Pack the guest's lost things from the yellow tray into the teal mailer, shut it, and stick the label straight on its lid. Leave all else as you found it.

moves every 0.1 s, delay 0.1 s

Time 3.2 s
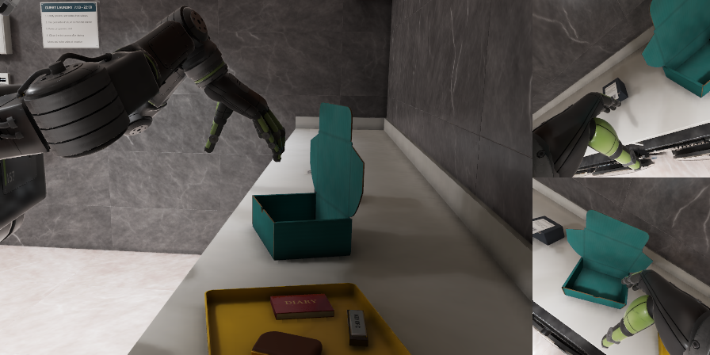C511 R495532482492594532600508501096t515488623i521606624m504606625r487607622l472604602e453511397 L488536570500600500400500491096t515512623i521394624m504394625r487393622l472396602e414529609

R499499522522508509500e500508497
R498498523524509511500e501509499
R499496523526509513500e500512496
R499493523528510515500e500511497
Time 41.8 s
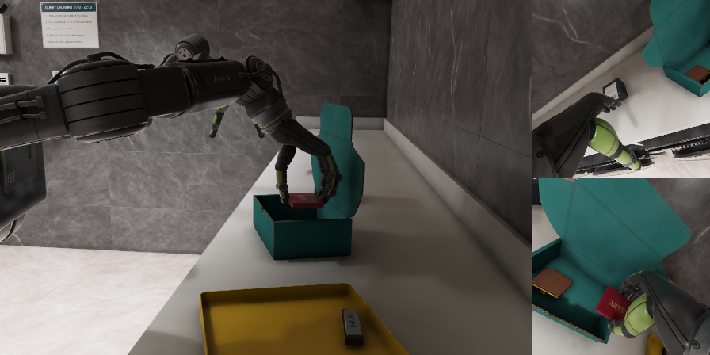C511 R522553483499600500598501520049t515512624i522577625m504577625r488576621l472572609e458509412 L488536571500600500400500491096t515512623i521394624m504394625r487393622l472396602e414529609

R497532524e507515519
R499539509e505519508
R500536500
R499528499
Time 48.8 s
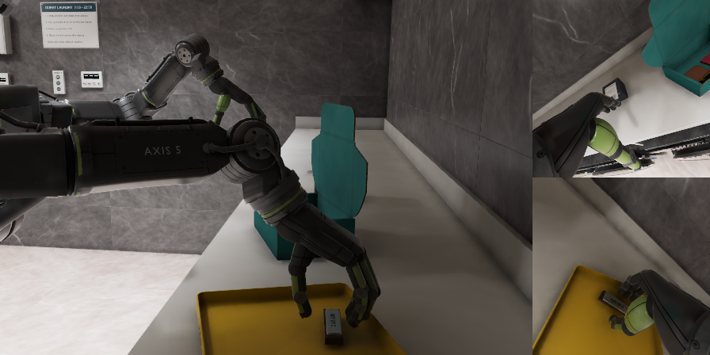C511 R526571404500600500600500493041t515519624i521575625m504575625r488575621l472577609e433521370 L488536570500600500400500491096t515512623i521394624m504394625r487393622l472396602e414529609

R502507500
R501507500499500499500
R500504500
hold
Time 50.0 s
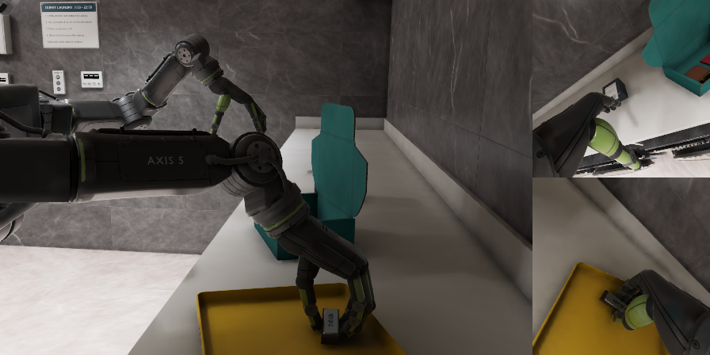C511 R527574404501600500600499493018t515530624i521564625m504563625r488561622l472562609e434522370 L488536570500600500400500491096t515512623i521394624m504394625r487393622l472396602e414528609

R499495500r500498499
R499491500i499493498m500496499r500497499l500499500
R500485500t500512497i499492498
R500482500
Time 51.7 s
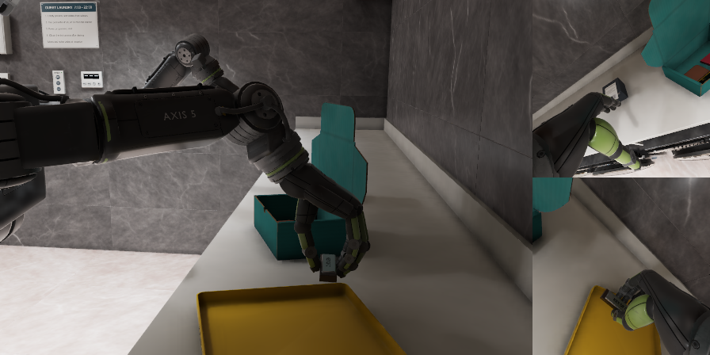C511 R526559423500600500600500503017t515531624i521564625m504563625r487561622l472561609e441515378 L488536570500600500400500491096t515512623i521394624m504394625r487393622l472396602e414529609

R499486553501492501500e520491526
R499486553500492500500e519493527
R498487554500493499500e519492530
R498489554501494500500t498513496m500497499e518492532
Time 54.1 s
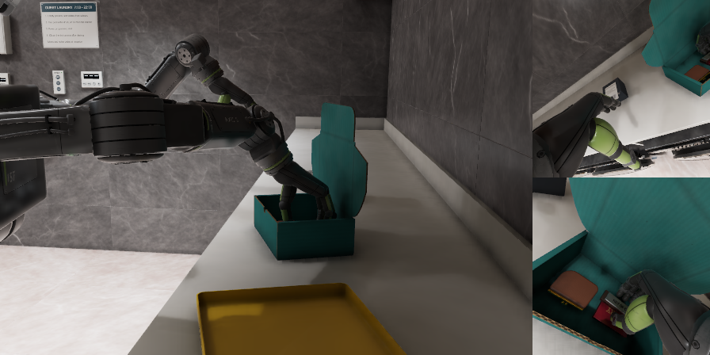C511 R524572491500600500598500521033t515523624i521571625m504571625r487571622l472572609e461518419 L488536570500600500400500491096t515512623i521394624m504394625r487393622l472396602e414528609

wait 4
R499499498
hold
hold
hold
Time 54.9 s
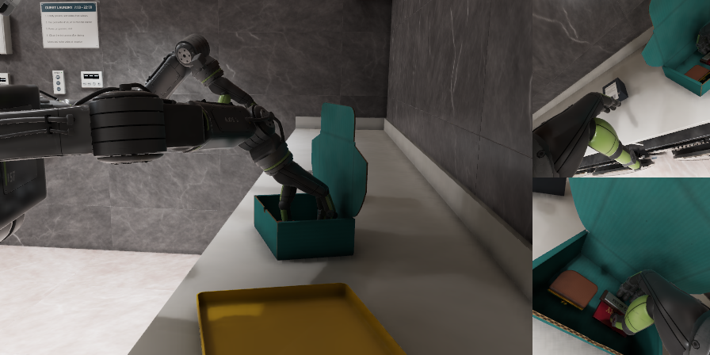C511 R524572491500600500598500521033t515523624i521571625m504571625r487572622l472573609e461518419 L488536570500600500400500491096t515512623i521394624m504394625r487393622l472396602e414528609

hold
Li501500500r500508501l500501501
Li502500500m501500500r500538496l502520507
Li502500500m502500500r502562471l505552498
Lr502551451l507561471
Lr503523453l505538452
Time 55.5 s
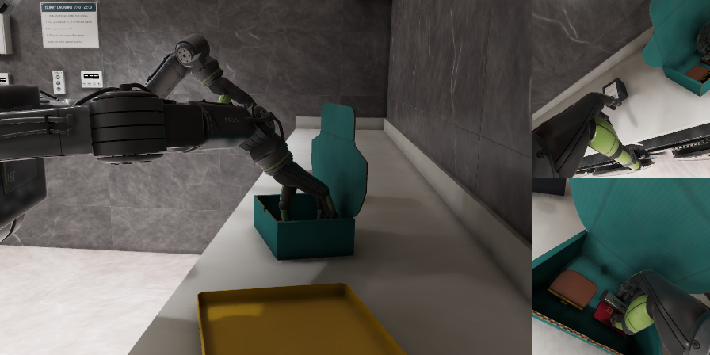C511 R524572491500600500598500521033t515523624i521571625m504571625r487572622l472573609e461518419 L488536570500600500400500491096t515512623i523394624m506394625r490459582l478459587e414528609

Ll502511465
Ll500499484
Lr500500498
R499492499t501504500m500499500r500498500l500499500 L504498497497499499500t500496501i500505501m500502500r500500499l500500497
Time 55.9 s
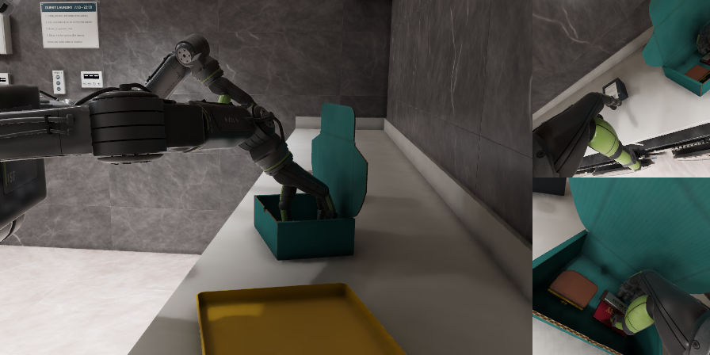C511 R524572491500600500598500521033t515523624i521571625m504571625r487572622l472573609e461518419 L488536570500600500400500491096t515512623i523394624m506394625r490460567l479461561e414528609

R499481499t501508499i500497500m500498500 L513498492491497497500t500484504i500511503m500508501r500500497l500500497
R500466499t500504500i500499500m500499500r500497500l500497500 L520498488486495496500t500492501i501507501m500510500r500500499l500500499
R501454500500500499500t501511497i500494499m501496499 L523498487483494495500i501504500m500504500
R501446502501499496500t499500500i500499500m500499500r500498500 L524498487483494494500t500494499i500507499m500509500
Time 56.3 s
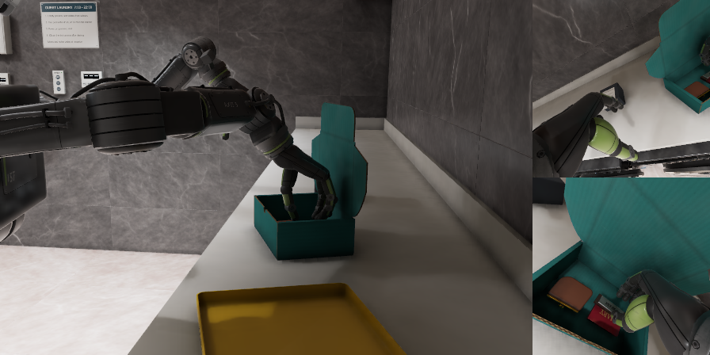C511 R524556491501600500598499522020t516532623i521567625m504568625r487569622l472571609e460512419 L497536565507598479401503484083t515502625i524405626m506403626r490460566l478461559e417531607

R501444504501498494500t500504499i500497500m500498500e495474504 L524499487483494494500t500493501i500503500m500505500r500500499l501500500
R502444505501498492500t499494502i500501501e494474505 L525498486482494494500t500498500i500501500m500503500r500500501
R503444506502498491500e494477505 L525498485482494494500t500493499i500508499m500505499r500500501
R503445507502498490500t500495501e494479506 L525499486483494495500m500512500
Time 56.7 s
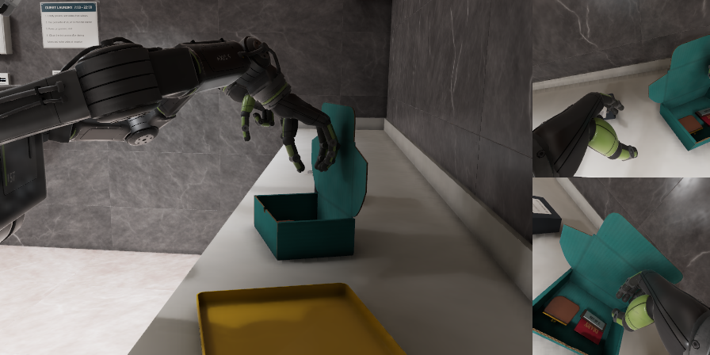C511 R526535494511599503596488524024t515528624i521567626m504567625r487568622l472570609e458501421 L508535559516589458403506475071t515495625i524410626m506409625r490460566l479461559e420536604

R503445506502497490500e494479507 L524499486483494495500t500492500i500510500m500512500
R506448506502498490500e495482511 L524499486482494494500t500490500i500513500m501512500
R512452507502498491500e496485517 L524499485482494494500t500490500i500512500m501511500
R520467508501498494500t500501500i500499500r500499500l501498500 L524500486483494495500t500491500i500512500m500512500
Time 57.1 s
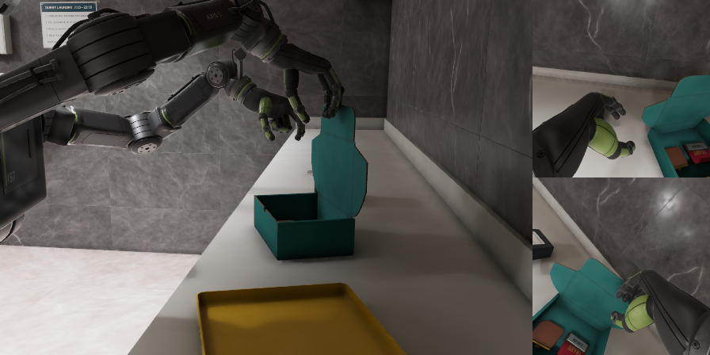C511 R531510498526596506592473527026t515526624i521567626m504567625r487568622l472570609e455493425 L521535552529571436407505464040t515482625i524428625m507427626r490460566l479461559e423542600

R527486507 L522500487484494495500t500490500i500505500m500505500
R524504505500500499500t500504499i500498499r500497500l500496500 L516500490489495496500t500495500i500504500m500505500
R513516502t501513497i500493498m500497499 L507499495495498498500t500491498i499506499m500506498r500500499
R503518499t500503500i500496500m500496500r500496500l500497500 Lt500497500i500502500m500502500r499500500
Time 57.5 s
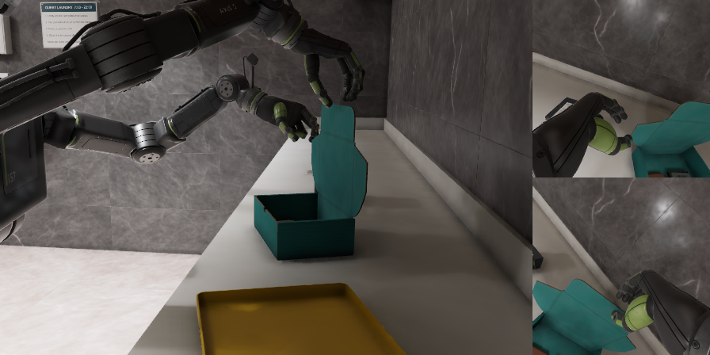C511 R539513500527596506592472528014t516534623i521562624m504565624r487565622l472566609e456495434 L527535549535561429409504459022t515472624i523435625m506435624r490460566l479461559e426546597

R499515498t500498501i500501501m500500501 Lt501489498i500504499m500504499r500500499l500500499
R499509498t501508498i500496499m500498500 Lt500502500i500499500m500499500r500500501l500500501
R499504499t500498500i501500500m500501500 Lt499503500i500498500m500499500r500500501l500500501
Rt500507498i500495499m500497499 L499499499t499505501
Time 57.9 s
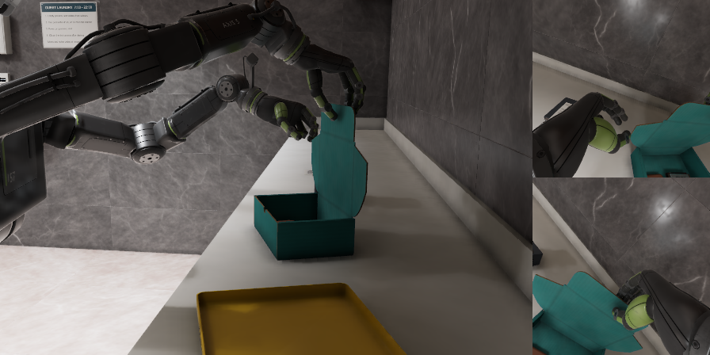C511 R539517500528596506592472527012t516535623i521561625m504564625r487562622l473565609e457498432 L527535549535561429409504459023t515472624i523434625m506435625r490460567l479461560e426546597

Rt501513496i500492498m500495499 Lm500499501
Rt502522492i499488496m500493498r500496500l500495500 Lr500500499
Rt504527486i499485494m501491497r500495500l500494500
Rt503525486i499484493
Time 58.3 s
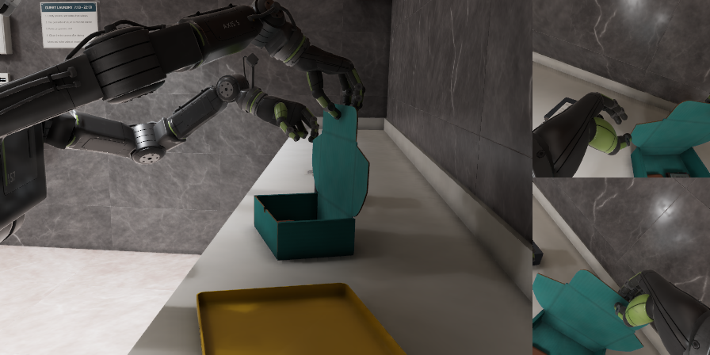C511 R539517500527596506592472527000t516545621i520557624m504558623r487559622l472561609e457498432 L527535549535561429409504459025t515473624i524433625m507434626r490460566l479461560e426546597

Rt503524486i499481491m500493497r500496500l500496500
R498498498501500497500i499480491m500492497
R496498498502500492500t504524486i501479491r500497499l501497499
R495499497502500488500t504525486m501492497r501493497l501497499
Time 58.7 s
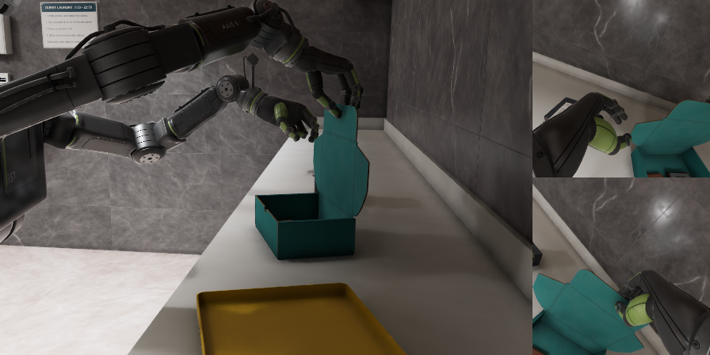C511 R539517500533594507590467527000t517545621i525556624m504556623r487556622l473559610e457498429 L527535549535561429409504459025t515473624i524433625m507434626r490460566l479461560e426546597

R493500497503500484500t502527485m500493497e498500476
R492501497504500482500
R491502498504500481500r501496499
R491504498504500481500
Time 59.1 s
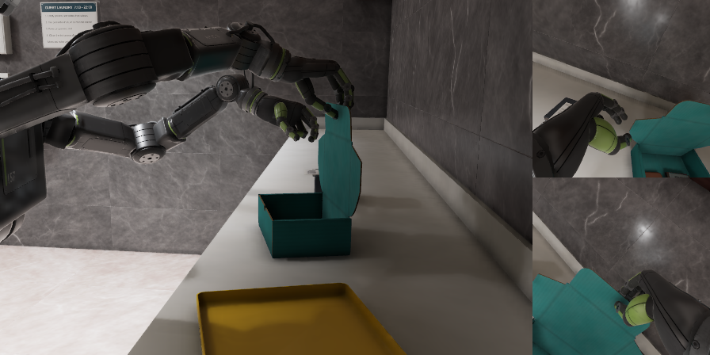C511 R537518499555583512579444525000t517545621i521557625m504556623r487554621l472558609e457499418 L527534549535561429409504459025t515473624i524433625m507434626r490460566l479461560e426546597

R490504498504500481500
R490505497504500481500i498478490
R491506497504500480500
R492507498505500480500
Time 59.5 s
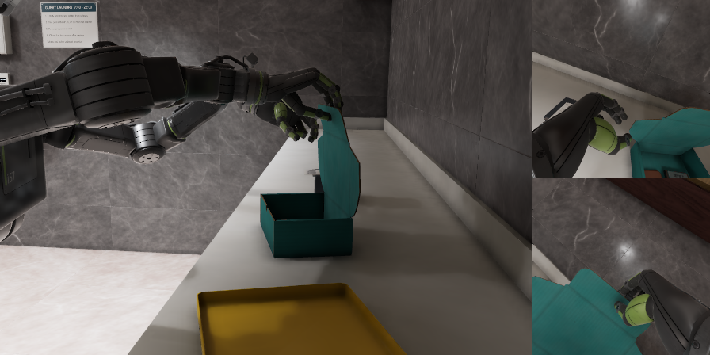C511 R533519499576563517560423521000t517545621i523557625m504556624r488554622l473558609e458507412 L527534549535561429409504459025t515473624i524433625m507434626r490460566l479461560e426546597

R493509498505500481500e504525496
R494510498504500481500e503524497
R494512498504500480500t501526486i496478489e503527499
R493515498504500483500
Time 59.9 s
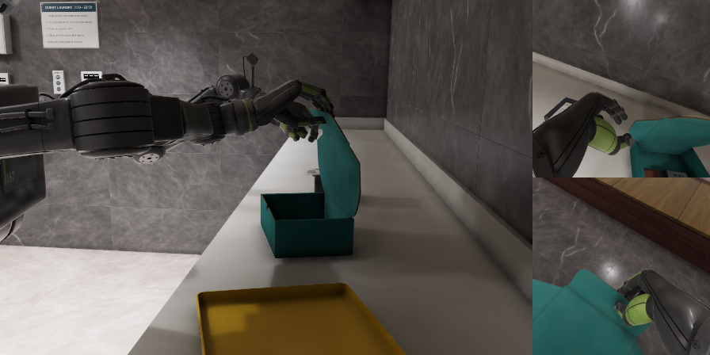C511 R530521498592535521532406515000t517545621i523557625m504556624r488554622l473558609e459517410 L527535549535561429409504459025t515473624i524433625m507434626r490460566l479461560e426546597

R494518498503500489500
R495520498503501494500t501513494i498488495m500496498r500498499l500499500
R496522498504501498500t500499500i500499500m500499500r500499500l500501500
R498521498505502501500t500497500i501502500m500501500r500501500l500503500
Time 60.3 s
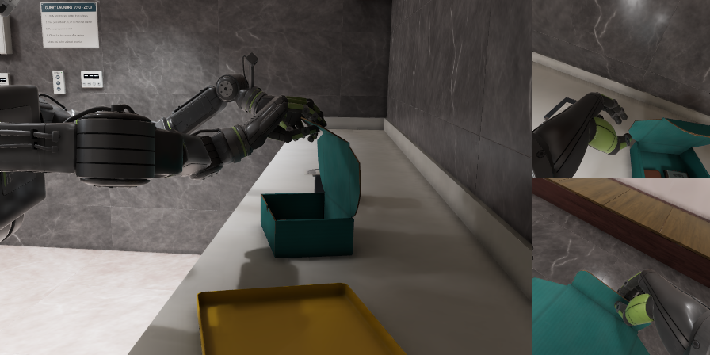C511 R527527498594525522524403509000t517543621i523558626m504557624r487556622l473558609e460526411 L526534549535561429409504459025t515473624i524433625m507434626r490460566l479461560e426546597

R499518498504502502500t500497500i501503500m500503500r500503500l500505500
R501515498t500500499i500500499m500501499r500500499l500502500e501507505
R502513498501501501500t500498500i500501500m500501500r501501499l500503500
R504513499t500490502i499506500m500506501r501506499l500508500
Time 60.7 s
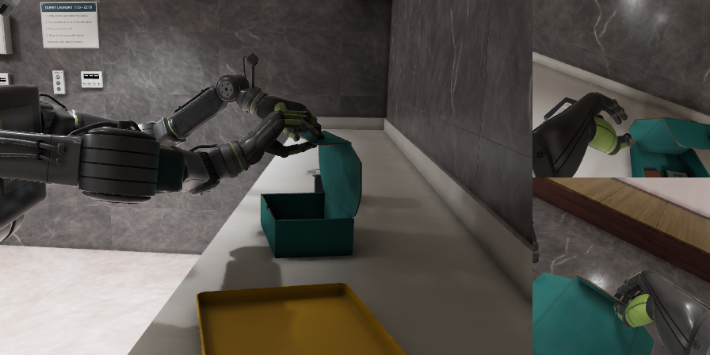C511 R527532498594525521524403506006t517541621i523562626m504562624r488560622l473563609e460529412 L527534549535561429409504459025t515473624i524433625m507434626r490460566l479461560e426546597

R505513499t499488503i499507500m500508501r501507499
R505511499t499488502i499506499m501508500r500508499l499506500
R504509499i498503499m501505500r500507499
R504507499t499496501i498500499
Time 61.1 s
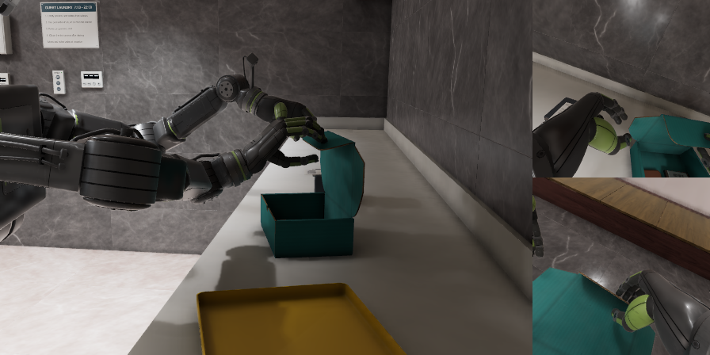C511 R529535498594525521524403505030t515528624i521573625m504573625r488572621l473570609e460532413 L527535549535561429409504459025t515473624i524433625m507434626r490460566l479461560e426546597

Rt500497501m500500501
R498499498499500502500i499495500m500498501r500497500
R490491496499501504500i499494499m500497500r500496501
R487480492499501507500t500505499i500498499m500500499e498482489
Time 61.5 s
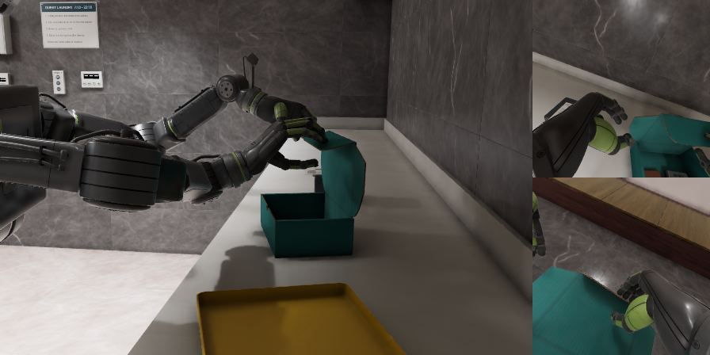C511 R526533498593529521528404506031t515526624i520571625m504572625r488570622l472571609e460531412 L527535549535561429409504459025t515473624i524433625m507434626r490460566l479461560e426546597

R488469488498501512500t500508498i500498499m500500499e496471484 Le500500500
R491466482498500515500t500508498i500498500m500499500r500498500l500499500e492466476
R493470477499497517500t500506499
R497479472501495518500t500505499i500498500
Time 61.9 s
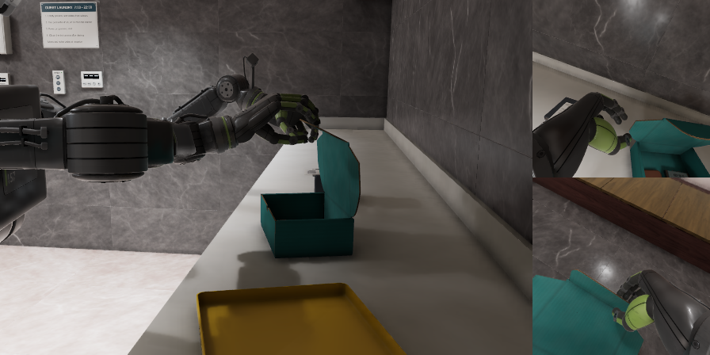C511 R522522491586546522546411509021t515534623i520570625m504571625r488568622l473570609e456518402 L527535549535561429409504459025t515473624i524433625m507434626r490460566l479461560e426546597

R501490468503493518500t500493502i501497501m500496501r500498500l500499500
R504498466504492517500m500496500
R505501466505492517500t500499500i500498499m500499499e477490466
R506502467506492517500t500497501i500499500m500498500
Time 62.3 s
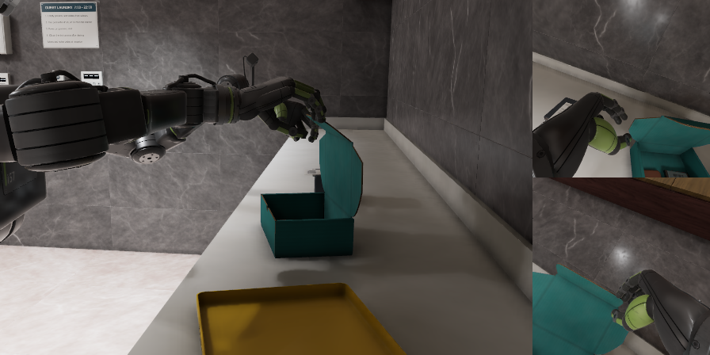C511 R523521478568565534566425512023t515530624i521566625m504568625r488567622l473569609e447513387 L527535549535561429409504459025t515473624i524433625m507434626r490460566l479461560e426546597

R506503468506492517500t500498500
R508504469506492517500
R510504472508493517500
R512505476509495517500
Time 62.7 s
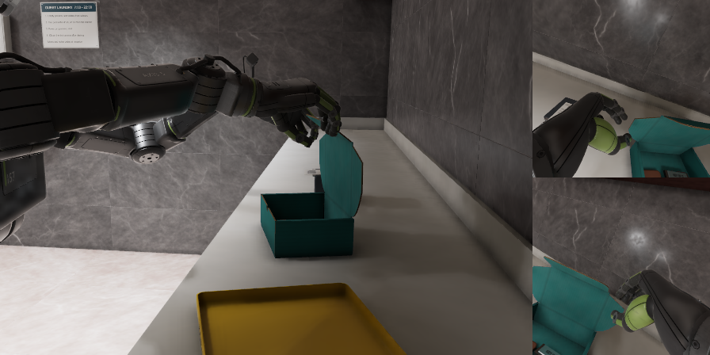C511 R526523465545576547581443514024t515528624i521566626m504566626r488566622l473569609e440509378 L527534549535561429409504459025t515473624i524433625m507434626r490460566l479461560e426546597

R514506479509497517500
R516507483510498516500
R517508487511499516500
R519508490512500516500
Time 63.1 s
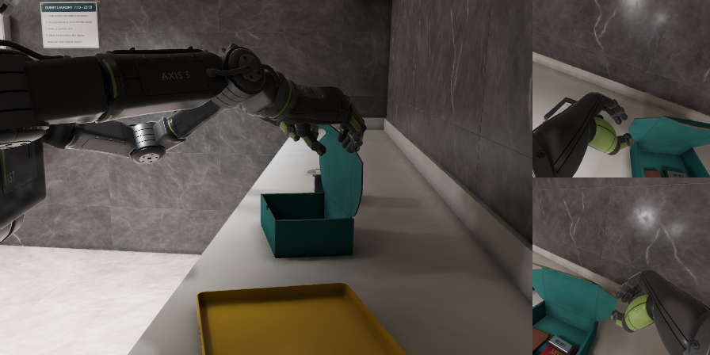C511 R533526458525576560592462510024t515528624i521566626m504566626r488566622l473569609e440508379 L527535549535561429409504459025t515473624i524433625m507434626r490460566l479461560e426546597

R520509493512500515500
R520510496512501515500
R521509496512502515500
R520508496511502514500
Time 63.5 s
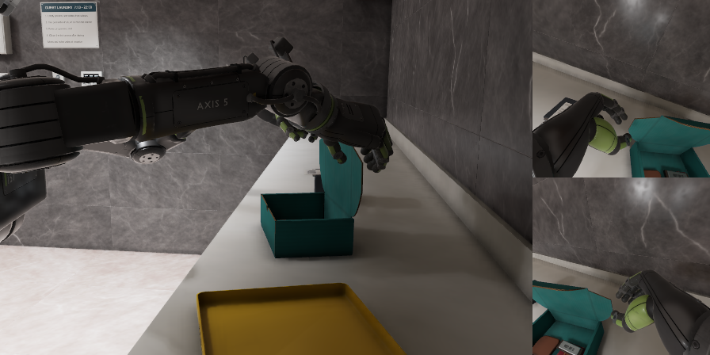C511 R544531456507567574599486503024t515528624i521566626m504566626r488566622l473569609e447515385 L527535549535561429409504459025t515473624i524433625m507434626r490460566l479461560e426546597

R516507496509502511500
R511505498506502508500
R505502499503501504500
R501499499
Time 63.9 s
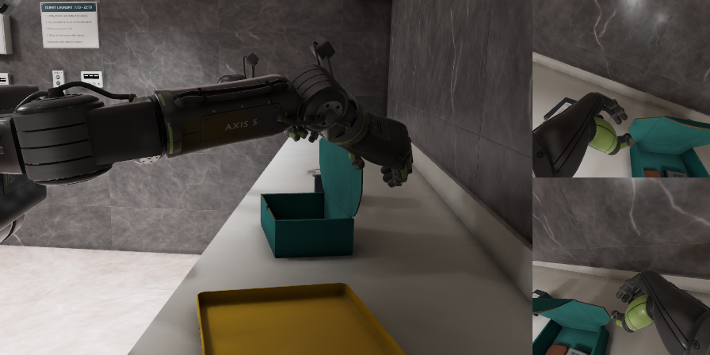C511 R548533455501561579600496501024t515528624i521566626m504566626r488566622l473569609e451518392 L527535549535561429409504459025t515473624i524433625m507434626r490460566l479461560e426546597

R500498499501500500500
R499499500
hold
hold
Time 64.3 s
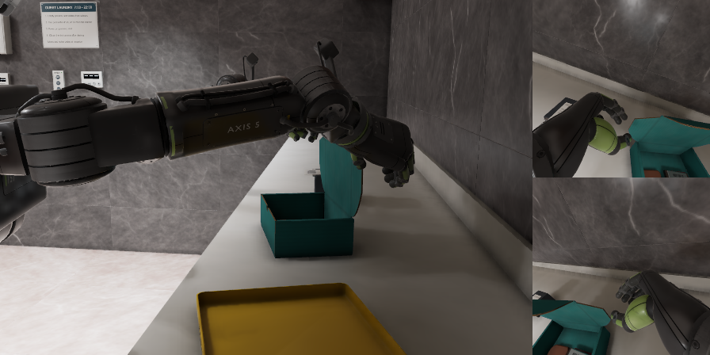C511 R548533455501560580600496501024t515528624i521566626m504566626r488566622l473569609e452518392 L527535549535561429409504459025t515473624i524433625m507434626r490460566l479461560e426546597

hold
hold
R498499501 L498497499
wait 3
R494502508499507501500e497488495 L512504493500503501500
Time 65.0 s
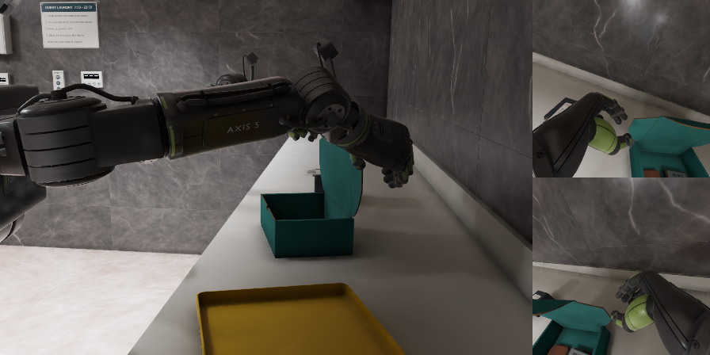C511 R548533455501560580600496501024t515528624i521566626m504566626r488566622l473569609e452518392 L526534548535561429409504459025t515473624i524433625m507434626r490460566l479461560e426546597

R490506518498512502500i500499500m500499500r500498500l500498500e492480492 L524509485499506502500t500499500m500501500
R490508521499509501500t500504499i500496499m500498499e497484498 L520511480499505501500t500495499i500501500m500503499l500500499
R494509521500504501500t500504501i500496500m500496500r500497500l500496500e501491505 L511510479500502500500t500496500i500503501m500504500
R496509522t500503500i500498500m500499500 L505510479i500503500
